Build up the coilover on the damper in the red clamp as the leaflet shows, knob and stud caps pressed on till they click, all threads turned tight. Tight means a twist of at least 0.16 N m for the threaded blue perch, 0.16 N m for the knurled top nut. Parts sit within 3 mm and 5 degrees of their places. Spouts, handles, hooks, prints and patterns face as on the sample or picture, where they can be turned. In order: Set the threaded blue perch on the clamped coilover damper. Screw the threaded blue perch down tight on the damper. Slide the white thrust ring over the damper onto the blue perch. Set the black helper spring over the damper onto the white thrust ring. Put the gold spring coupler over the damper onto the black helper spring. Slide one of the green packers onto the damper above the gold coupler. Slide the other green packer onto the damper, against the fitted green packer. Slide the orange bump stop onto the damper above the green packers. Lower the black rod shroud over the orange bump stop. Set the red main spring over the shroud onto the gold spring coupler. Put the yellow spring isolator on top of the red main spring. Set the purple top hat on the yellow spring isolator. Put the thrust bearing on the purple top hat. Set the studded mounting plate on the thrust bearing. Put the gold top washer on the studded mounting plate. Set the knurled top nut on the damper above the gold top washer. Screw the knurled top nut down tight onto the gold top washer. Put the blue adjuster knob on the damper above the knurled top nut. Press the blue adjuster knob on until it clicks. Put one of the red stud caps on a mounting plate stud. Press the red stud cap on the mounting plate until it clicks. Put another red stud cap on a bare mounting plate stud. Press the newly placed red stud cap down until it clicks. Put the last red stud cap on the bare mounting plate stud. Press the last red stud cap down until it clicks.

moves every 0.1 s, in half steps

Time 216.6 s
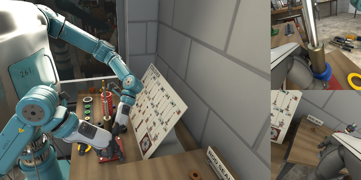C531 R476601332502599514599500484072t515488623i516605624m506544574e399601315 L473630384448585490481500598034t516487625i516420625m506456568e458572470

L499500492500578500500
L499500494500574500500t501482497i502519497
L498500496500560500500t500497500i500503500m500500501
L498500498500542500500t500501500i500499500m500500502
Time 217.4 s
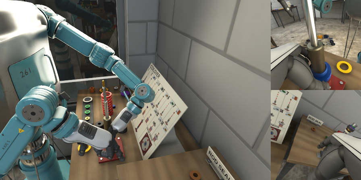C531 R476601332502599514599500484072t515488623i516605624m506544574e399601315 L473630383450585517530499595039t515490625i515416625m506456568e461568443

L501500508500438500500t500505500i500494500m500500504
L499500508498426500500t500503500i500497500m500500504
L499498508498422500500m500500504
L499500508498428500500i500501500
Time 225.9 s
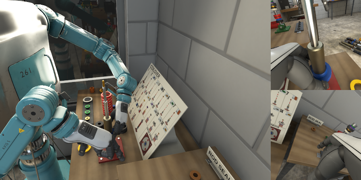C531 R476601332502599514599500484072t515488623i516605624m506544574e399601315 L473630384451585480463500593035t515488624i515420625m506457571e457572477

L502500498500528500500m500500497
L502502496502548500500m500500497
L501502494502562500500m500500497
L501502492500568500500e524482391
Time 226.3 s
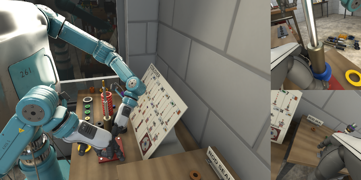C531 R476601332502599514599500484072t515488623i516605624m506544574e399601315 L473630383447585496493500600034t516487624i516419625m507457567e459572465

L499502494500570500500t501476496i502527495m500500498
L499500494500562500500t500489499i501511499m500500499
L500500496502548500500t499500500i500499500m500500501
L500500498502528498500t500501500m500500502
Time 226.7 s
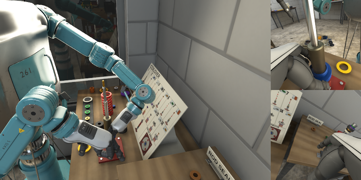C531 R476601332502599514599500484072t515488623i516605624m506544574e399601315 L473630383451585520538500592037t516489625i515418625m507457566e461567441

Lt500501500i500498500
L500502504500488500500t500501500i500498500
L500502504500470500500t500504500i501496500
L503502506500452500500t499506500i500495500m500500503
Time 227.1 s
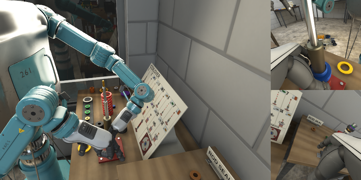C531 R476601332502599514599500484072t515488623i516605624m506544574e399601315 L473631383449585515527500596041t516492625i516415625m507457568e461568445

L503500506500438500500t500504500m500500505e497518617
L501500508500430500500t500501500i500499500m500500505
L499500508500430500500
L497498506498440500500i500501500m500500502
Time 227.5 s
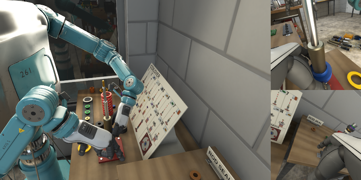C531 R476601333502599514599500485072t515488623i516605624m506544574e399601315 L473631384449585490479499598045t516494625i516412625m507457573e459571469

L496498504496454500500i500502500
L498498502498472502500t499496500i499505500
Li500505500
L500500500500498500500i500505500
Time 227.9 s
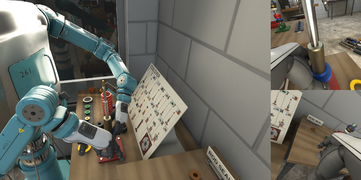C531 R476601332502599514599500484072t515488623i516605624m506544574e399601315 L473630384451585480462500593039t515491625i515417625m507457574e457572477

Lt500497500i500505500
Lt500497500i500505500
Lt500497500i500499500
Lt500498500i500503500
Lt501487499i501515499m500500498
Lt502477496i503526495m500500497
Lt502472495i503530493m500500497
L500500500500512500500t502470494i503531492m500500497
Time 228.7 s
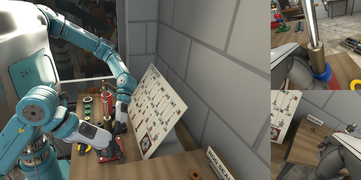C531 R476601332502599514599500484072t515488623i516605624m506544574e399601315 L473630384451585480462500593034t515487624i515421625m507457571e457572478

L500500498500530500500m500500497
L502502496502548500500m500500497
L501502494502562500500m500500497
L501502494500570500500
